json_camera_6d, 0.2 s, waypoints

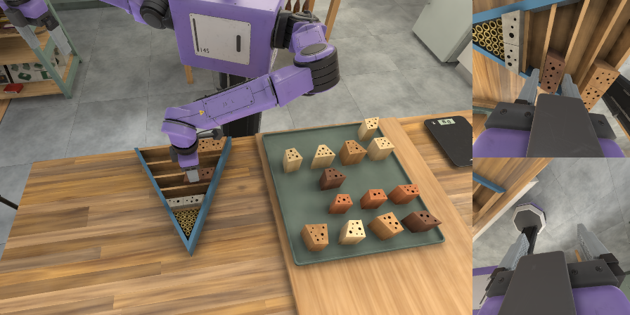R -522 -313 740, 0 56 83, -96 -24 17, 94. L -130 39 792, 0 56 83, -20 -81 55, 45. Base. Camera 787, 0 -56 -83
{"right": {"position": [-0.522, -0.313, 0.740], "rotation": [-0.297, 0.790, -0.536, -0.955, -0.244, 0.169], "gripper": 0.094}, "left": {"position": [-0.130, 0.039, 0.792], "rotation": [-0.980, 0.165, -0.109, -0.198, -0.809, 0.554], "gripper": 0.045}, "base": [0.000, 0.000, 0.000]}

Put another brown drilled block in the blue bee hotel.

{"right": {"position": [-0.522, -0.313, 0.740], "rotation": [-0.297, 0.790, -0.536, -0.955, -0.244, 0.169], "gripper": 0.094}, "left": {"position": [-0.092, 0.033, 0.760], "rotation": [-0.871, 0.408, -0.274, -0.491, -0.718, 0.493], "gripper": 0.052}, "base": [0.000, 0.000, 0.000]}
